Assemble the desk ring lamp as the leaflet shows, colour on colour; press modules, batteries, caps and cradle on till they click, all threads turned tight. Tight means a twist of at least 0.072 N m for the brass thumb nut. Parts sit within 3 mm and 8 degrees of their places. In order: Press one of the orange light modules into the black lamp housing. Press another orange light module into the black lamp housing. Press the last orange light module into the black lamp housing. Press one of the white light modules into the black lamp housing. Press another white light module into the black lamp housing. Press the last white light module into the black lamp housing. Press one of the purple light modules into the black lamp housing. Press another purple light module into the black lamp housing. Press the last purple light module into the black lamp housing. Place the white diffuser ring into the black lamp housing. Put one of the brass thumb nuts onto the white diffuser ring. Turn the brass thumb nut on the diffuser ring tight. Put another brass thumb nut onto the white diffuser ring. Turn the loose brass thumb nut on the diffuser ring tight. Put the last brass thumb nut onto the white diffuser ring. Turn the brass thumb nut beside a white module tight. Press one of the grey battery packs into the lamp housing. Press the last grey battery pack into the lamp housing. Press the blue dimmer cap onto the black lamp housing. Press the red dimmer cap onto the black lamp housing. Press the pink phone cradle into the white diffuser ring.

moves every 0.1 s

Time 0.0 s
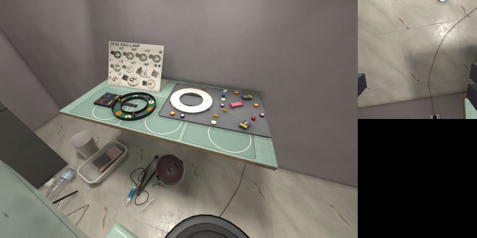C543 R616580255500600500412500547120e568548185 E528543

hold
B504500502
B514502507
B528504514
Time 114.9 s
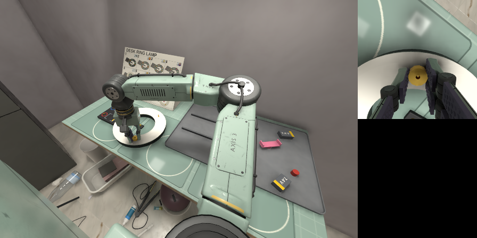C543 R451619347500600500400500500022e539553325 E528543

R500502500500560500500e501504501
R500502500500561500500
R500502500500560500500e499489497
R500502500500560501500
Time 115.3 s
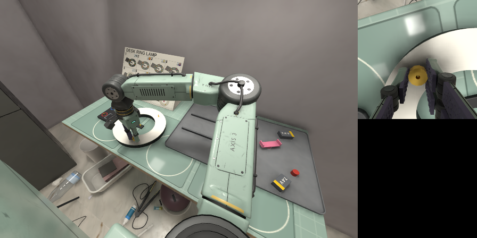C543 R451620347500600500437500577022e538552325 E528543

R500502500500556500500e498483494
R500502500500536500500
hold
hold
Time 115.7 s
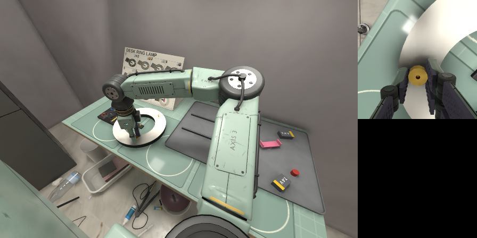C543 R451620347500600500485500599022e537547323 E528543

hold
R501502500500500500510
R501502500500500500509
hold
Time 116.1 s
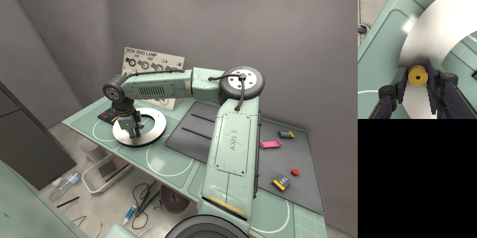C543 R451620347500600500485500599029e538547323 E528543

hold
hold
hold
R500499501500487500500
R500499501500463500500
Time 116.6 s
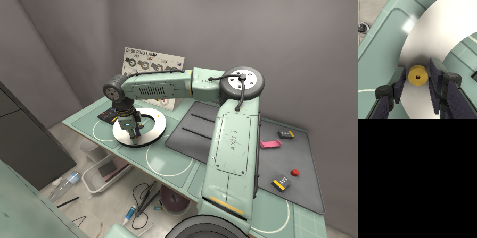C543 R451620347500600500478500598031e538548323 E528543

R500499500500446500500e502515505
R500500500500441500500
R500500500500440500500e502514504
R500500500500440500500
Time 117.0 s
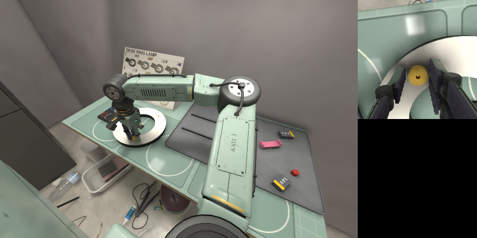C543 R451619347500600500413500549031e539555325 E528543

R500500500500440500500e501514504
R499501500500439500500
R500500501501441500500e500512503
R500500500500440500500
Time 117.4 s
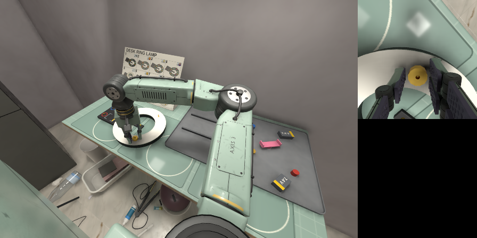C543 R451620347500600500407500462031e539561327 E528543

R500500500500441500500e499511503
R500501500500441500500
R499500500501441500500e499509502
R500500500501441500500
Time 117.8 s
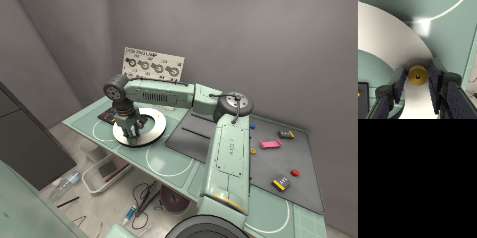C543 R451620347500600500472500404031e539566328 E528543

R500500500500441499500e498508502
R500500500500441499500
R499500500500441500500e498509502
R499501500500440500500e500506501
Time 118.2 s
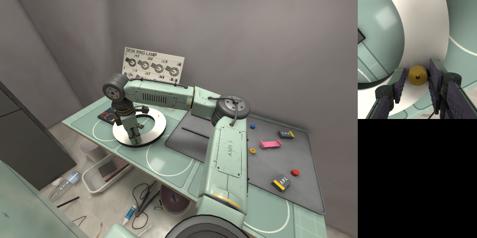C543 R451619347500600500556500417031e539570329 E528543

R500500500500439500500
R500500499500441500500e500508501
R500500500500453500481
R500500500500476500500
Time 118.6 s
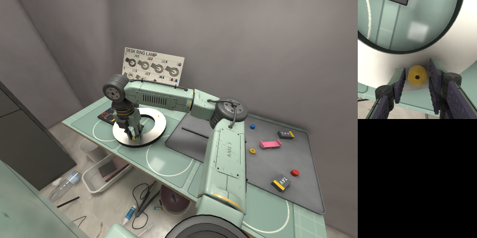C543 R451620347500600500599500485031e538573329 E528543

hold
hold
hold
hold
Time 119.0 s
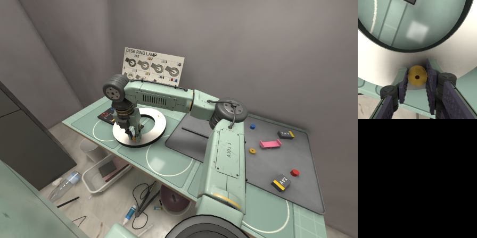C543 R451620347500600500600500490023e538574330 E528543

hold
hold
R500500500500513500500
R500501500500537500500e501494499
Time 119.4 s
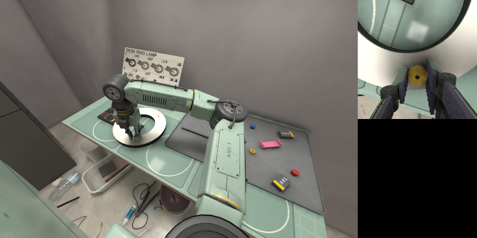C543 R451620347500600500599500483022e538573330 E528543

R500501500500554500500
R500501500500560500500e500492499
R500501500500559500500
R500501501500559500500e502490498
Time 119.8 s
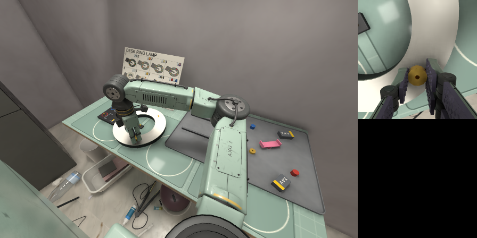C543 R451620347500600500552500415022e539570329 E528543

R500501501500559500500
R500501501500561500500e501490498
R500501501500559500500
R500501501500561500500e501490498
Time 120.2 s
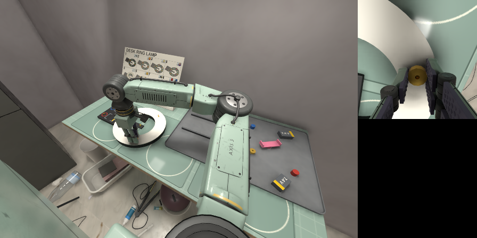C543 R451620347500600500467500406022e539566328 E528543

R500501501500560500500
R501501501500560500500e501488497
R501501501500559500500
R501501500500559500500e499487497
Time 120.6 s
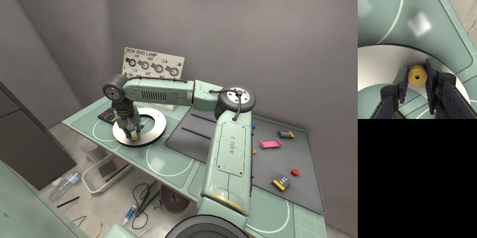C543 R451620347500600500406500467022e539561327 E528543

R501501500500560500500
R501501500500560500500e499485496
R501501500500561500500
R501501500500561500500e498483495
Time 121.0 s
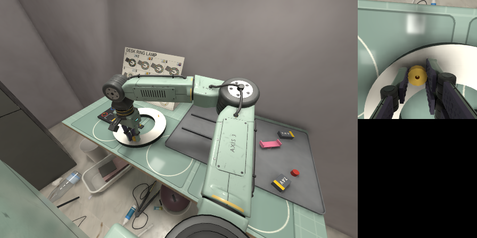C543 R451620347500600500415500553022e539555326 E528543

R501501500500560500500
R501501500500560500500e497483495
R501501500500546500500
R501501500500522500500
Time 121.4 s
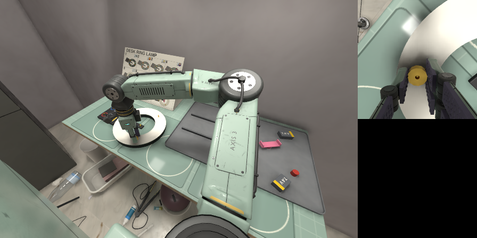C543 R451620347500600500480500598022e538549324 E528543

hold
hold
R501501500500500500510
R501501500500500500509
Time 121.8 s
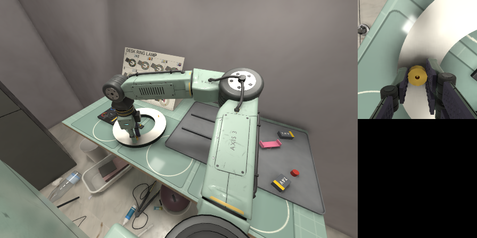C543 R451620347500600500486500599023e538548324 E528543

hold
R500500500500499500500
R499500500500495500500
R499499500500475500500
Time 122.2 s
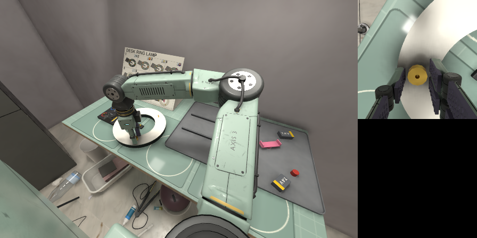C543 R451620347500600500483500599032e538549324 E528543

R500499500500453500500e503511503
R501500500500443500500
R500500500500441500500e502514504
R500500500500439500500
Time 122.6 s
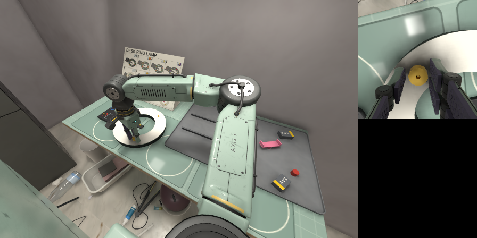C543 R451620347500600500419500558032e539554325 E528543

R500500500500440500500e501514504
R500501500500439500500
R500500501501440500500e501513503
R500500500500441500500
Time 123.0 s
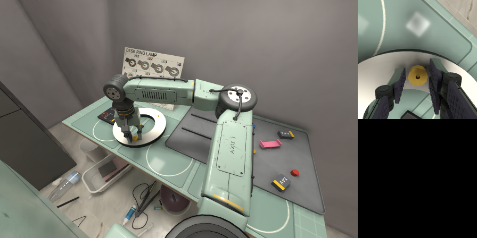C543 R451620347500600500404500473032e540561327 E528543

R500500500500440500500e499512503
R500501500500440500500
R500500500501439500500e499509502
R500500500501439500500
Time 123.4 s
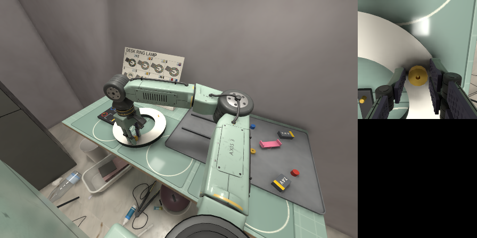C543 R451620347500600500460500408032e539566328 E528543

R499500500500440500500e498508502
R499500500500441500500
R500500500501441500500e497508502
R500501500500440500500
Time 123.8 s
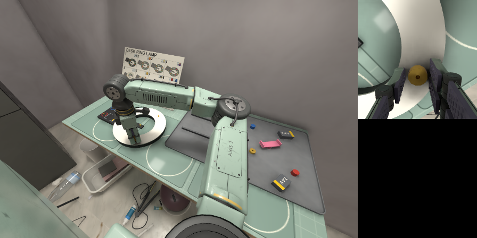C543 R451620347500600500547500412032e539570329 E528543

R500500500500441499500e499505501
R499500500500440500500
R499500500500444500481e499505501
R500500500500466500500
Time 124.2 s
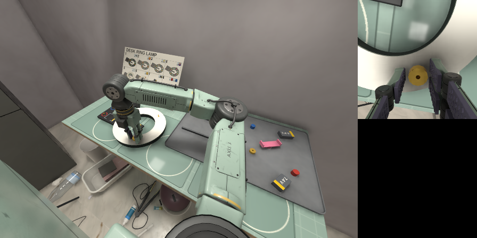C543 R451620347500600500598500480031e538573330 E528543

R501500500500488500500
hold
hold
hold
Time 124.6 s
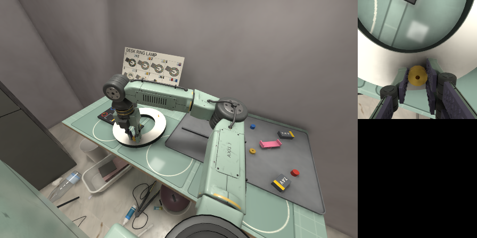C543 R451620347500600500600500490023e538573329 E528543

R500500500500504500500
R500500500500525500500
R500501500500547500500e502496499
R500501500500558500500
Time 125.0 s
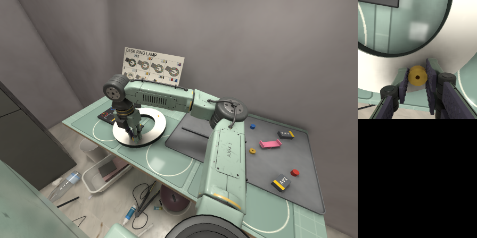C543 R451620347500600500590500456022e539572329 E528543

R500501500500560500500e500492499
R500501500500559500500
R500501500500559500500e501489498
R500501500500560500500
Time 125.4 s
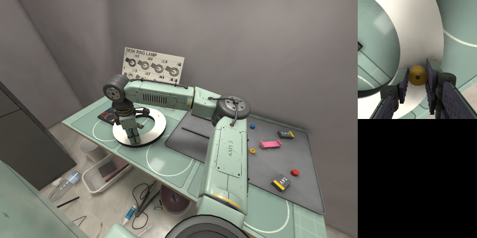C543 R451620347500600500521500402022e539569329 E528543

R500501500500559500500e501489498
R500501500500559500500
R500501500500560500500e500490498
R500501500500560500500
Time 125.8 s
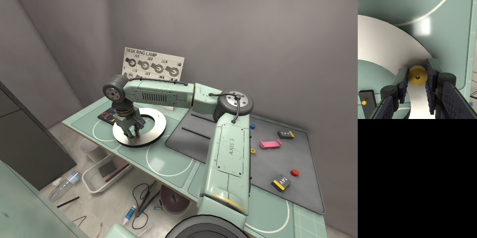C543 R451620347500600500437500422022e539564328 E528543

R500501500500559500500e499489498
R500501500500560500500
R500501500500560500500e499486497
R500501500500560500500
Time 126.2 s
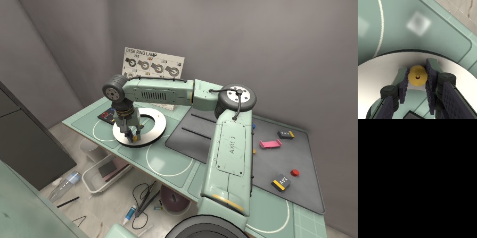C543 R451620347500600500400500499022e539559327 E528543

R500501500500561500500e500485496
R500501500500561501500
R500501500500560500500e499484495
R500501500500559500500
